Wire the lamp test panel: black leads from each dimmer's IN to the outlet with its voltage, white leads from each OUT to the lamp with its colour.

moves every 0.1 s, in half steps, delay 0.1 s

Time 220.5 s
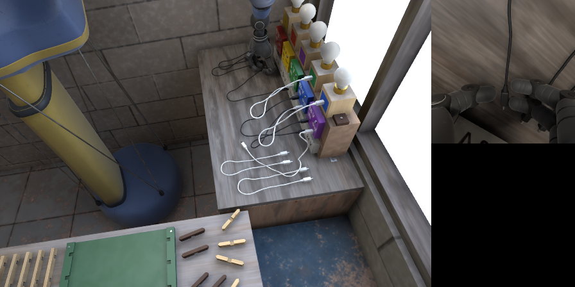C553 R532726515505600504433500574019t500478658i515520659m485520660e513572428

R497500502
Ri500501501
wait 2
Rt500505500i500496501m500495500
R496498500
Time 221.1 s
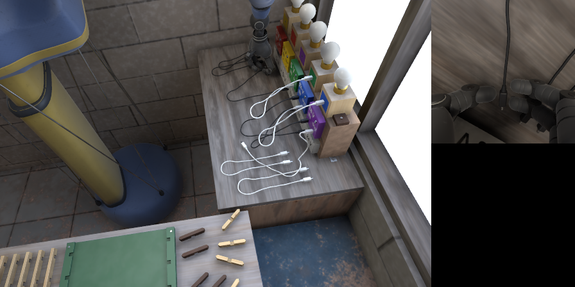C553 R532727516504600504433500574019t500478658i515520659m485520660e513572428

Rm500495500
Rt500503501i500496501m500495500
Rt500503501i500496501m500495500
Rt500498500i500496501m500500499
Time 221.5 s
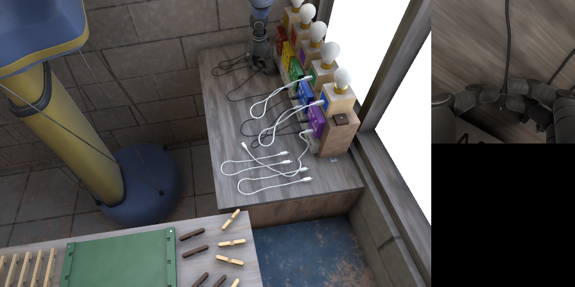C553 R531726516505600504433500574009t500483659i515515660m485515661e513572428

R498500501i500495500
Ri500495500
Ri500495500
Ri500496500
